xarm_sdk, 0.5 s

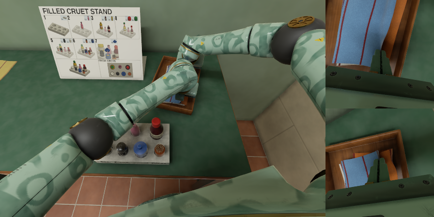R 668 -294 838, 43 -26 -86, -49 -87 1, 2. L 515 -201 839, 36 -21 -91, -50 -87 0, 2. Base. Head -15 56. Camera 149 -19 1325, 54 -14 -83, -26 -97 0
right.set_servo_cartesian([667.8, -293.9, 838.4, 179.2, -30.2, -29.2])
right.set_gripper_position(16)
left.set_servo_cartesian([514.6, -200.6, 839.1, 179.8, -24.9, -29.8])
left.set_gripper_position(14)
base.move(0.0, 0.0, 0.0)
head.move(-15.0, 56.0)

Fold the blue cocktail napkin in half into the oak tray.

right.set_servo_cartesian([668.0, -294.6, 838.1, 179.8, -30.0, -29.4])
right.set_gripper_position(171)
left.set_servo_cartesian([514.7, -200.9, 839.0, 179.8, -24.9, -30.3])
left.set_gripper_position(169)
base.move(0.0, -0.1, 0.0)
